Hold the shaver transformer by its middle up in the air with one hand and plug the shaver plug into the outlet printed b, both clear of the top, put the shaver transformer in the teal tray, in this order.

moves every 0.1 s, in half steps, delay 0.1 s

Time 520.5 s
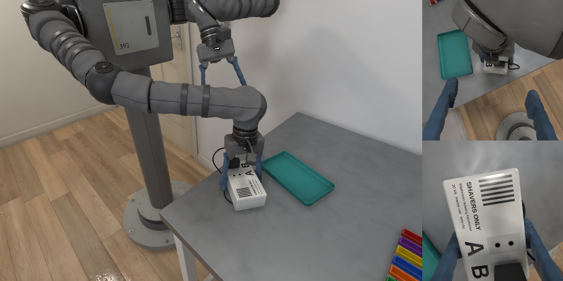C536 R525626364499600494402498479109e443549376 L515572394521588458403514481114e555516485

hold
L500500500
R497504497
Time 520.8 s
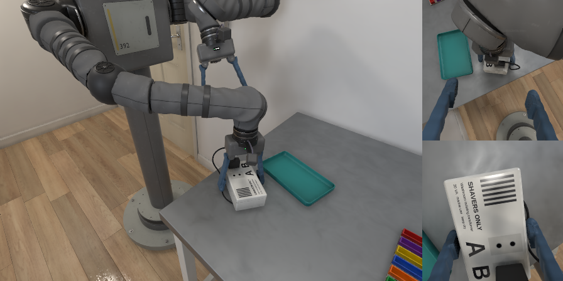C536 R525626364499600494402498479110e443549376 L515572394521588458403514481114e555516485

R498496491
R500482479
R503462468
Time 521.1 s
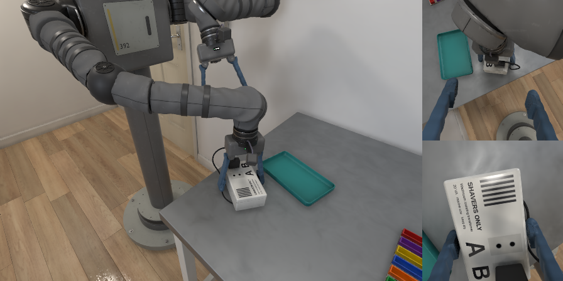C536 R525626364499600494402498479110e443548376 L515572394521588458403514481114e555516485

R506438456
R504422449
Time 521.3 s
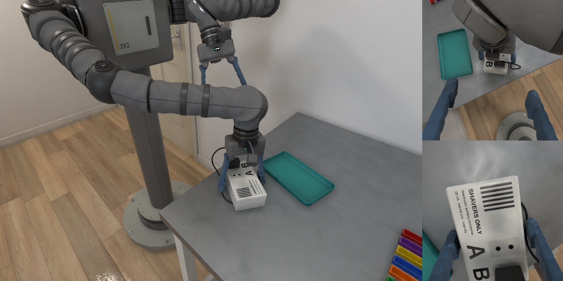C536 R525622361500600495402499479110e444545375 L515572394521588458403514481114e555516485

R500406444
R488396447
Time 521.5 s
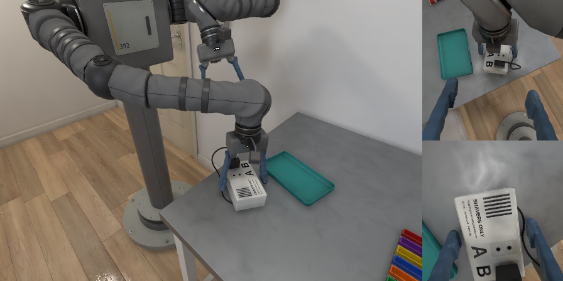C536 R526616357500600495402499479110e444541374 L515572394521588458403514481114e555516485

R477386452
R465380456
